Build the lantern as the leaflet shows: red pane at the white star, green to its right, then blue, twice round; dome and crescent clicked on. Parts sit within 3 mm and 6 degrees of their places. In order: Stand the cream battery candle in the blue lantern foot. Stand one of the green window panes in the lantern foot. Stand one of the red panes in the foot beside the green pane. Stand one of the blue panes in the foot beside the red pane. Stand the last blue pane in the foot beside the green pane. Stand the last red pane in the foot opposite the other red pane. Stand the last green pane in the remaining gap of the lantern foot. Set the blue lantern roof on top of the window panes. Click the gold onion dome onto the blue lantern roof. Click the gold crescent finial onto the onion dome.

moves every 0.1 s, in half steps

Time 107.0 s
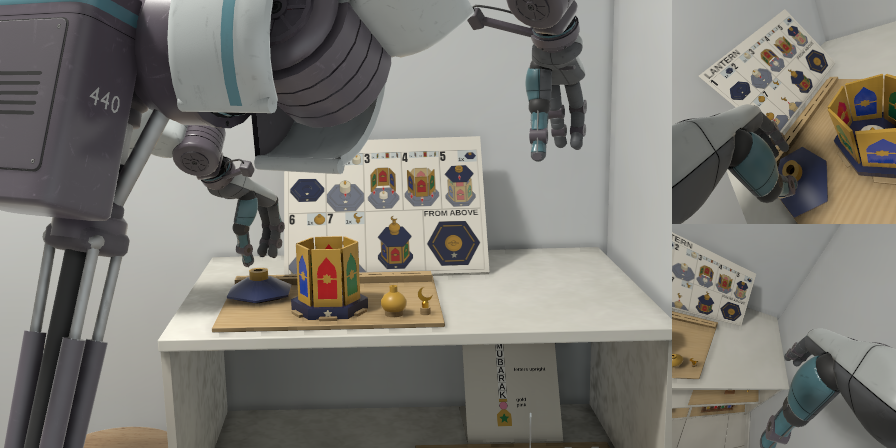C512 R578546587500600501549499587119t521486652i530630654m506630654e591436465 L459605668502600503448503415044t521474653i530410655m505409654e341504616

L500502500
L498512501
L500522503
L498530501502500499500
L498530501t500498500i500502500m500501500
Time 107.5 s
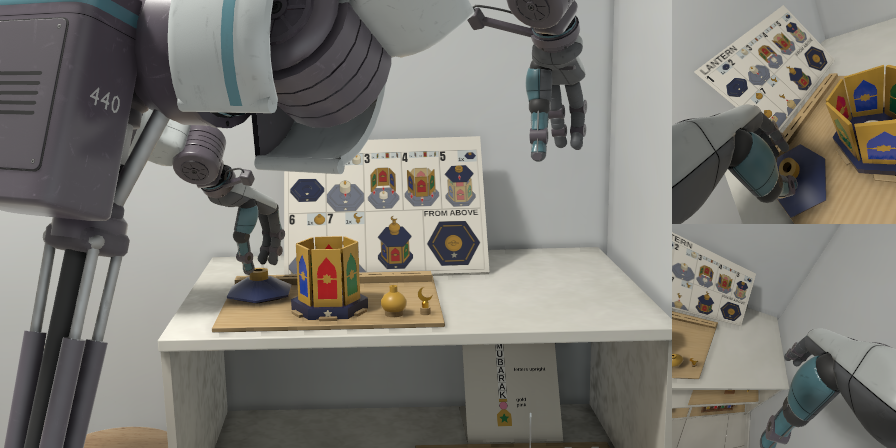C512 R578546587500600501549499587119t521486652i530630654m506630654e591436465 L459610668502600503448504415044t521474653i530410655m505409654e342505617

L498526501t500495500i500505500m500504500
L501518502i500505500
L500510500t500496500i500505500m500504500
Lt500497500i500505500m500504500
Lt500497500i500505500m500504500
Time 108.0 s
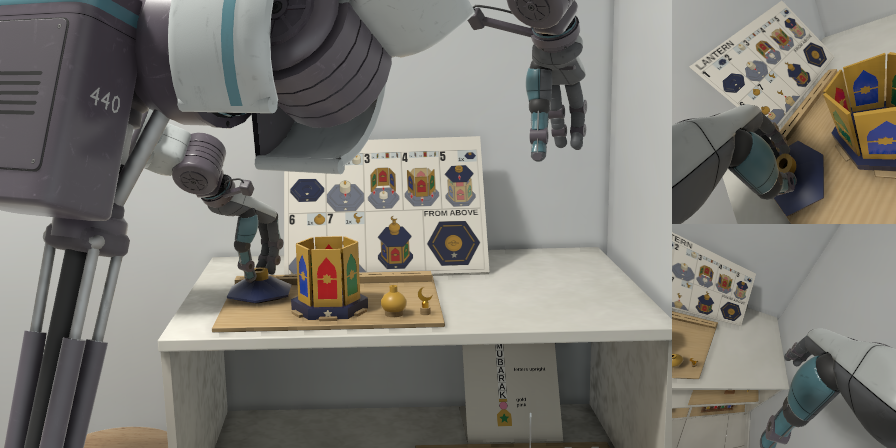C512 R578546587500600501549499587119t521486652i530630654m506630654e591436465 L459613668502600503448504415033t522469653i530416655m505415654e343508617

Lt500497500i500505500m500504500
Lt500502500i500501499m500504500
Lt500502500m500504500
Li500499500m500504500
Lm500505500
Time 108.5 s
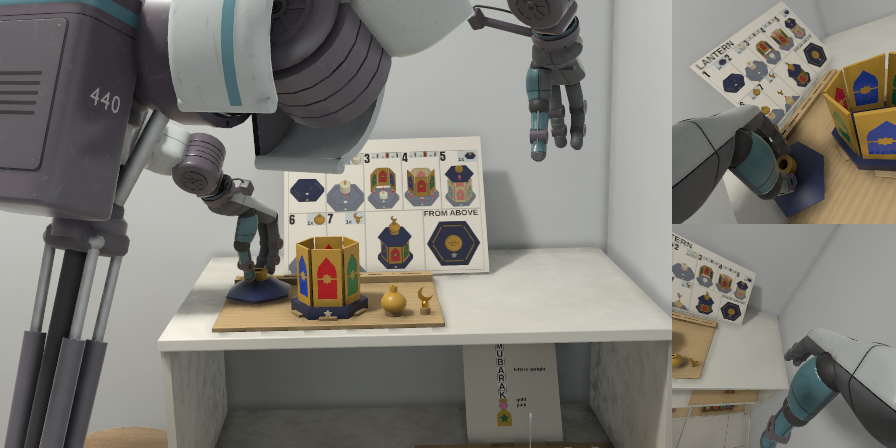C512 R578546587500600501549499587119t521486652i530630654m506630654e591436465 L459613668502600503448504415031t521470653i530418655m505421654e343508617

Lt500497500i499500500m501500500
Lt500492499i500503499m500500499
Li500503499
Lt500493499i500504499m500503499
Lt500493499i500505499m500504499
Lt501492498m500505499
Lt501491498i500505499
